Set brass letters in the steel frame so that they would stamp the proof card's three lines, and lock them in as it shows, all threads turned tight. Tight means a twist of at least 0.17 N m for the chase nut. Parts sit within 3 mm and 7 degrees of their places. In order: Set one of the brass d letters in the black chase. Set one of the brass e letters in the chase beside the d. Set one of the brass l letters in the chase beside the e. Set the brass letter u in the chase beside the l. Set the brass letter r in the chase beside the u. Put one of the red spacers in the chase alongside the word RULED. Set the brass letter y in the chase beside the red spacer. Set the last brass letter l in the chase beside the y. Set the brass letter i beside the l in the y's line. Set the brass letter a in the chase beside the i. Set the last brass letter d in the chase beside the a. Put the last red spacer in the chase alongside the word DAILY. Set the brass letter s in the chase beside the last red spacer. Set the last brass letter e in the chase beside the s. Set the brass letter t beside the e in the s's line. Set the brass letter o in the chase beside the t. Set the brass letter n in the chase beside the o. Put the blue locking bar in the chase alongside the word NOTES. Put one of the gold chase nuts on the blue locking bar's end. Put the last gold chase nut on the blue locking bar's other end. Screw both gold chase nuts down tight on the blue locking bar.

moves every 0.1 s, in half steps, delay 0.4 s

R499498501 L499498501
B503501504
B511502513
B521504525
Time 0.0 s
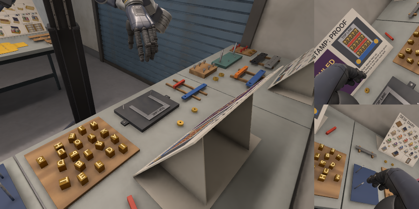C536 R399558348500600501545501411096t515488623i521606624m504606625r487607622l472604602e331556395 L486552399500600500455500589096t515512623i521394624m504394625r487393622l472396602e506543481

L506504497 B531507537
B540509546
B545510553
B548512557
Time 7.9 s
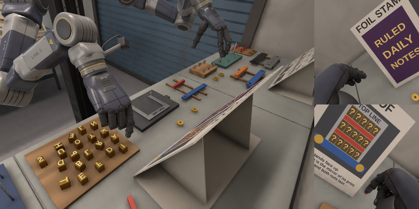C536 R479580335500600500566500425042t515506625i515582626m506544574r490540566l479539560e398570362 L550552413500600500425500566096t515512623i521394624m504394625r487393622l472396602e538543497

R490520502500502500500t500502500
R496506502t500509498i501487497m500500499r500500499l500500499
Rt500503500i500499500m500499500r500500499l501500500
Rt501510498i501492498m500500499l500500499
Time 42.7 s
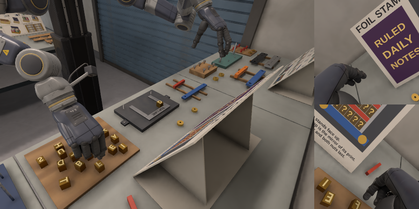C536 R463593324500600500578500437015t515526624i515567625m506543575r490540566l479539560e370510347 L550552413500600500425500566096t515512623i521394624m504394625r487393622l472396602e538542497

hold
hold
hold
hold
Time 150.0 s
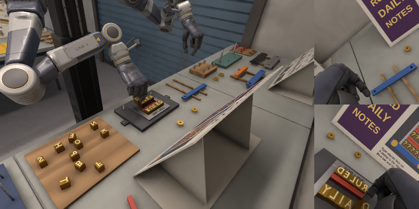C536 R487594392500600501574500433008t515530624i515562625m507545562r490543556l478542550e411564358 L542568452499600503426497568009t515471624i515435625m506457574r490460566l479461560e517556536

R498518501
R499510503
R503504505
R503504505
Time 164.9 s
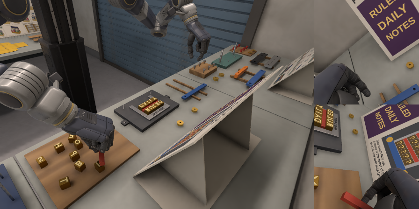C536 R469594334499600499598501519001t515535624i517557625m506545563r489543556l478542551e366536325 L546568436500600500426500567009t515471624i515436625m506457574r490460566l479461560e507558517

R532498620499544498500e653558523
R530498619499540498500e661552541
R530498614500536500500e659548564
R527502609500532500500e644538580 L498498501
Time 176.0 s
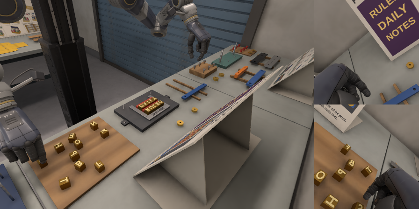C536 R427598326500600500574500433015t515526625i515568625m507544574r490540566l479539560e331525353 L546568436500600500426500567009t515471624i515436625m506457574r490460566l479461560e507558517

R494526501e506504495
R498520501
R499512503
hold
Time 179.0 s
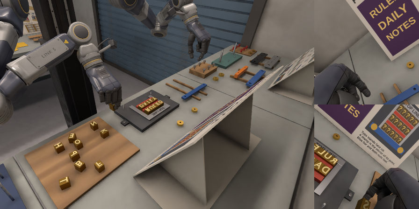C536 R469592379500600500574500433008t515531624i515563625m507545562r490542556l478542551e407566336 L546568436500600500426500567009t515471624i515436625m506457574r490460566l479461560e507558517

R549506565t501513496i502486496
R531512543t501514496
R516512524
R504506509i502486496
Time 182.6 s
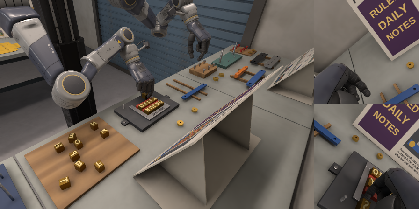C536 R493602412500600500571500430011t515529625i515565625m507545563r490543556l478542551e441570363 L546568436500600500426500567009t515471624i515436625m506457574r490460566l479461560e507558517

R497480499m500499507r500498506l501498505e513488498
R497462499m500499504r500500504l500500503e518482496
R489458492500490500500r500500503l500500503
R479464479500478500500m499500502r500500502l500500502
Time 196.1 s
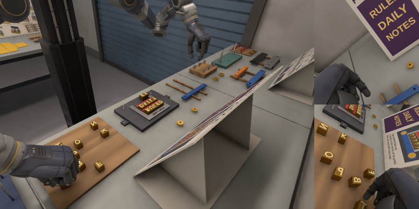C536 R448601312500600500587500549014t515526624i515568625m506543574r490540566l479539559e359535329 L546568436500600500426500567009t515471624i515436625m506457574r490460566l479461560e507558517

hold
Rt500503500i500496500
hold
Rt500503500i500496500
Rt500503500i500497500
Ri500496499
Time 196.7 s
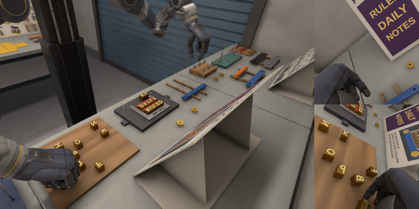C536 R448604312500600500587500549014t515526624i515568625m506543574r490540566l479539559e359537329 L546568436500600500426500567009t515471624i515436625m506457574r490460566l479461560e507558517

Rt501508498i501491497m500500497r500500497l500501498
Rt501513496i502487495l501500497
Ri502488496m500500497r500500497l501500497
R499494503t501513496i502488496m500500497r500500497l501500497
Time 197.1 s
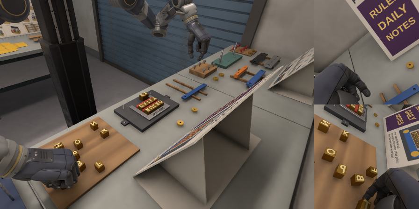C536 R448604312500600500587500549009t515529624i515564626m506543574r490540566l479539559e359537329 L546568436500600500426500567009t515471624i515436625m506457574r490460566l479461560e507558517

R499476503m500500497r500500497
R499458503m500500497r500500497l500500498e496474495
R505454515500504500500m500500497r500500497l500500498
R512458534500510500500
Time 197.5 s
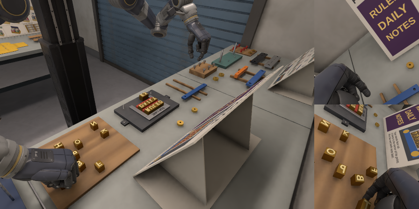C536 R448604312500600500587500549008t515530624i516562625m506543571r490540563l479539556e359537329 L546568436500600500426500567009t515471624i515436625m506457574r490460566l479461560e507558517

R523468558500518500500m500500497r500501497l500501498
R532478576500526500500e491470500
R536488589500532500500m500501497l500501499e499460494
R538494595500534500500e515450484
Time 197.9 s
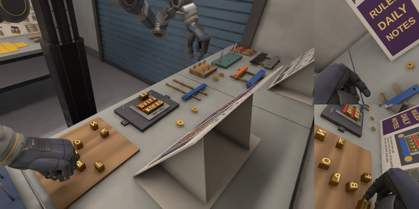C536 R449596314500600500588500547008t515530624i516562625m506543567r490540559l479539553e358532328 L546568436500600500426500567009t515471624i515436625m506457574r490460566l479461560e507558517

R536496594502534499500r499501499l500501499e533458480
R533498588502534499500e537486480
R530498583502534499500e541526483
R534498586502536499500m500501499r500502499l500501500e551562482
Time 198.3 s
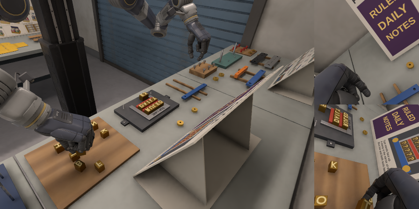C536 R456592331499600499596501528008t515530624i516562625m506544564r490541557l479540552e356526328 L546568436501600500426500567009t515471624i515436625m506457574r490460566l479461560e507558517

R539498592500542500500e581594484
R544496598499548498500e617610491
R545496600499550498500e650606504
R544498603499548498500e675594523
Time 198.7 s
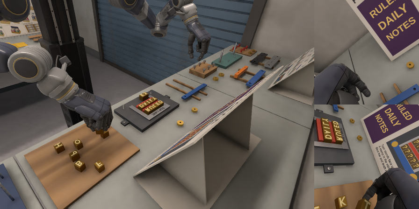C536 R463592350498600500600502504008t515530624i516562625m506544563r490542556l478541551e364523324 L546568436500600500426500567009t515471624i515436625m506457574r490460566l479461560e507558517

R543500604498544501500e687578549
R543500604498542501500e684564575
R542502602500540500500e664548593
R540504598500536500500e637534601
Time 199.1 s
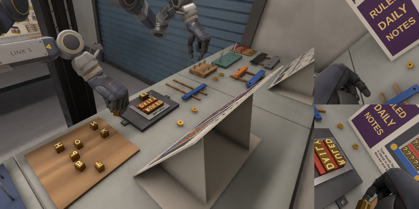C536 R473592371500600501595501470008t515530624i516562625m506545562r490543556l478542551e387544322 L546568436501600500426500567009t515471624i515436625m506457574r490460566l479461560e507558517

R530508583498526501500e598520591
R518514558500516500500
R508514531500508500500
hold
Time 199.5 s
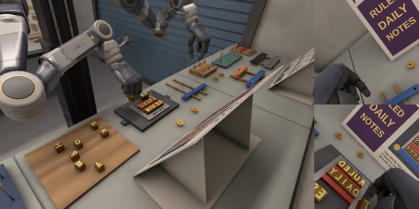C536 R483592394500600501581500442008t515530624i516562625m506545562r490543556l478542551e425558337 L546568436500600500426500567009t515471624i515435625m506457574r490460566l479461560e507558517

hold
hold
hold
R499512503501502497500
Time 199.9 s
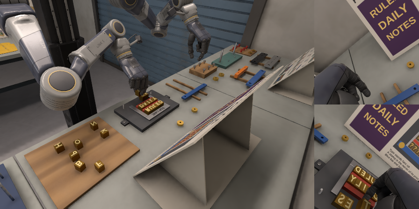C536 R487595405499600500574500433008t515530624i516562625m506545562r490543556l478542551e440562351 L546568436500600500426500567009t515471624i515436625m506457574r490460566l479461560e507558517

R500524504501504497500
R499528503
R498526501
R498520501
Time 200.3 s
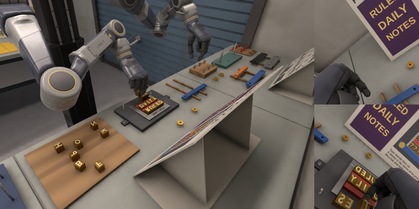C536 R487595404500600500574500433008t515530624i516562625m506545562r490543556l478542551e440562352 L546568436500600500426500567009t515471624i515436625m506457574r490460566l479461560e507558517

R498512501
R498506501
R499502503
hold
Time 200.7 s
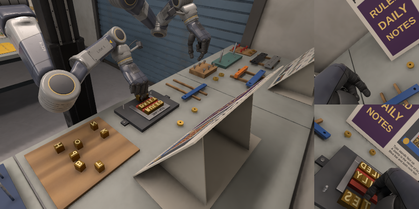C536 R488601405500600500573500432008t515530624i516562625m506545562r490543556l478542551e438565352 L546568436500600500426500567009t515471624i515436625m506457574r490460566l479461560e507558517

R499498503
hold
hold
Rt501507499i501494499
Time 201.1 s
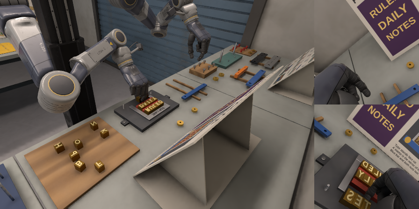C536 R488602405500600500573500432008t515530624i516562625m506545562r490543556l478542551e438565353 L546568436500600500426500567009t515471624i515436625m506457574r490460566l479461560e507558517

Rt501500500i500499500
Rt500498500i500501500
Rt500498500i500502500
hold
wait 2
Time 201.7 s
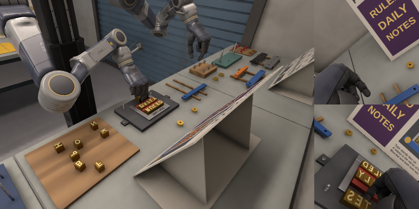C536 R488602405500600500573500432010t515529624i515563625m506545562r490543556l478542551e438565353 L546568436500600500426500567009t515471624i515436625m506457574r490460566l479461560e507558517

Rt500499500m500500501r500499501l500500501
R497488499i500501500m500499505r500498504l501498503e507492497
R497470499t501498500i500502500l501497504e514486498
R493460494m500499507r500498506l500499503e511486495
R486460484t500499500m500500504r500500504l500500502
R476470467m500501504r500500504l500500502
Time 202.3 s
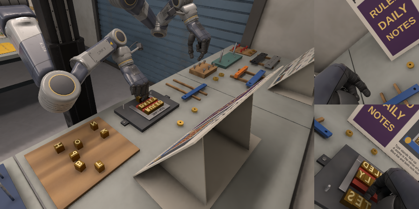C536 R488602406500600500573500432013t514528624i515565625m506545563r490543556l478542551e438565353 L546568436500600500426500567009t515471624i515436625m506457574r490460566l479461560e507558517

R464480446m500500502r500500502
R447488426m500500502r500500502l500500502e431494438
R435494409m500500502r500500502e401488423
R431498400m500500502l501500502e376480421
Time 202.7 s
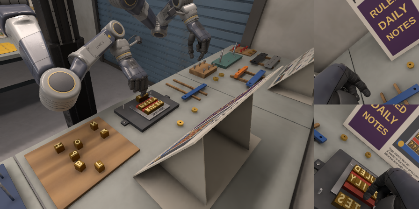C536 R486594403501600500573500432015t515526624i516567625m506544570r490541563l478540555e439563351 L546568436500600500426500567009t515471624i515435625m506457574r490460566l479461560e507558517

R429498397r500499501e355468427
R428498395m500500501e338452438
R426498396m500500501l500499501e323440458
R428500399500500500500e317428483
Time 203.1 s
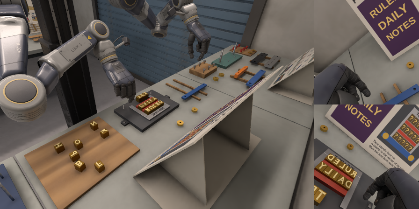C536 R475592386501600501574500432015t515526624i516567625m506544572r490541565l478540558e424561338 L546568436500600500426500567009t515471624i515435625m506457574r490460566l479461560e507558517

R431504402
R439508414
R451512430500500500500
R466520452
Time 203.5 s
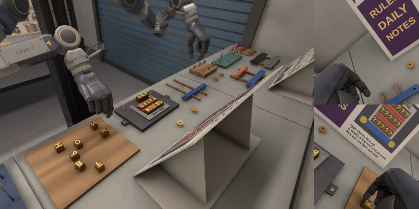C536 R460592363501600501574500432015t515526624i516567625m506544574r490540566l479539559e390552325 L546568436500600500426500567009t515471624i515436625m506457574r490460566l479461560e507558517

R479526470
R489520485
R496508495
hold
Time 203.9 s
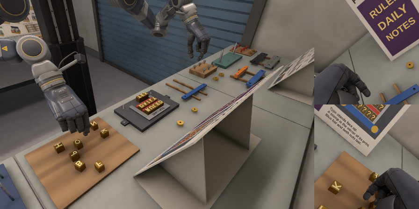C536 R448594346500600501574500433015t515526624i516567625m506544574r490540566l478539559e357537330 L546568436500600500426500567009t515471624i515436625m506457574r490460566l479461560e507558517

hold
R498512501498504501500e507510497
R498524501498508501500e511522499
R498526501
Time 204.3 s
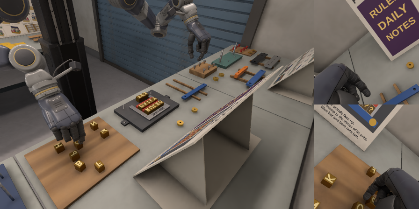C536 R446598343500600501574500433015t515526624i516567625m506544574r490540566l478539559e351536334 L546568436500600500426500567009t515471624i515436625m506457574r490460566l479461560e507558517

R497522499
hold
R498502501
hold
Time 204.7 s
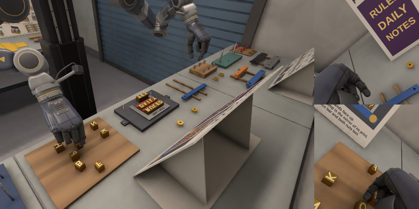C536 R446601343500600500572500430015t515526624i516567625m506544574r490540566l478539559e353538333 L546568436500600500426500567009t515471624i515436625m506457574r490460566l479461560e507558517

hold
Rt500504500i499496500
hold
Ri500496500
Rt500501500
R498500501500502500500t501506498i501493498m500500499r500501499l501501499
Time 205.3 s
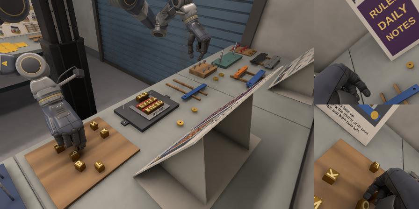C536 R445604343500600500572500430015t515526624i516567625m506544574r490540566l478539559e353540334 L546568436500600500426500567009t515471624i515436625m506457574r490460566l479461560e507558517

Rt501511497i502488496m500500497r500500497l501500497
Rt501513497i502487496l501500497
Rm500500497r500500497l501500497
R498488501t501513496m500500497r500500497l501500497
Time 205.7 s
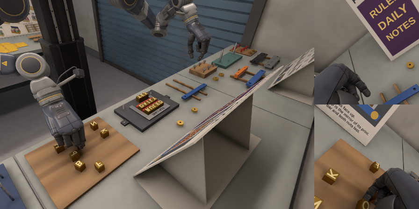C536 R445604343500600500571500430010t515529624i515564625m506544574r490540566l478539559e353540334 L546568436500600500426500567009t515471624i515436625m506457574r490460566l479461560e507558517

R498470501500498500500i502488496m500500497r500500497
R502460504m500500497r500500497l500500498
R505460511
R513466523t501512497m500500497r500501497l500501498
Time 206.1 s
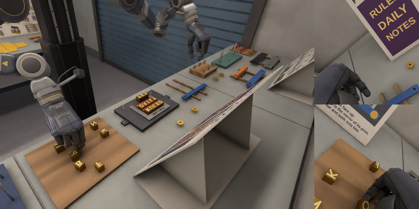C536 R445604343500600500571500430008t515531624i515563625m507544570r490540562l479539556e353540334 L546568436500600500426500567009t515471624i515436625m506457574r490460566l479461560e507558517

R522472538e554518474
R535480554m500500497e581534466
R544488570500498500500e612552469
R552494582m500501498r499501499l500501499e639564481
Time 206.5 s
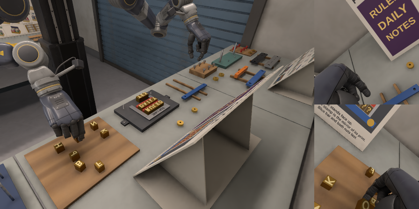C536 R446596344500600500572500430008t515531624i516563625m507544567r490540559l479539553e354537332 L546568436500600500426500567009t515471624i515436625m506457574r490460566l479461560e507558517

R559496592498498501500e660570497
R561498597e669566520
R562500599500498500500r500502499l500501499e663556540
R563500601e650544555
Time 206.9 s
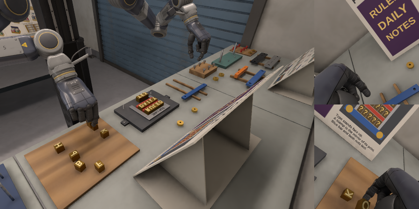C536 R455592357500600500572500431008t515531624i516562625m507544564r490541557l479540552e370544326 L546568436501600500426500567009t515471624i515436625m506457574r490460566l479461560e507558517

R563500601499498498500e638530567
R558500594499496498500e615518569
R550502582e591510565
R537508564e562504550
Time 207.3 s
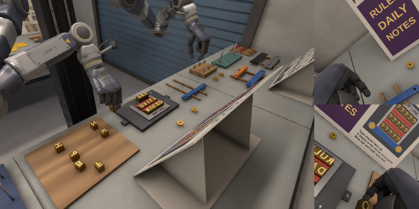C536 R469592378500600500573500431008t515531624i516562625m507545563r490542556l478542551e406558330 L546568436500600500426500567009t515471624i515436625m506457574r490460566l479461560e507558517

R524514542
R512512521
R502506508
hold
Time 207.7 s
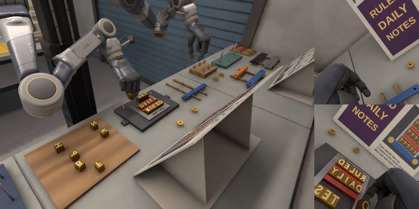C536 R481592397500600499574500432008t515531624i516562625m507545563r490543556l478542550e432563345 L546568436500600500426500567009t515471624i515436625m506457574r490460566l479461560e507558517

hold
hold
hold
hold
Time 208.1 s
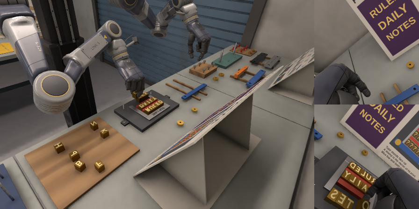C536 R484595401500600499574500433008t515531624i516562625m507545563r490543556l478542550e436564350 L546568436500600500426500567009t515471624i515436625m506457574r490460566l479461560e507558517

R496498497
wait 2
Rt502513496
hold
R496502502
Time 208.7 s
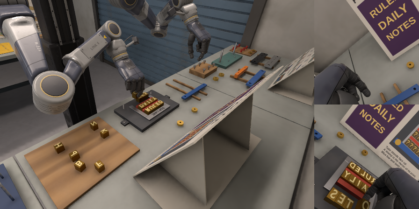C536 R484595401500600499574500433008t515531624i516562625m507545563r490543556l478542550e436564349 L546568436500600500426500567009t515471624i515436625m506457574r490460566l479461560e507558517

R496512502
R498522501501500502500
R500526500
R498526501
R496520502
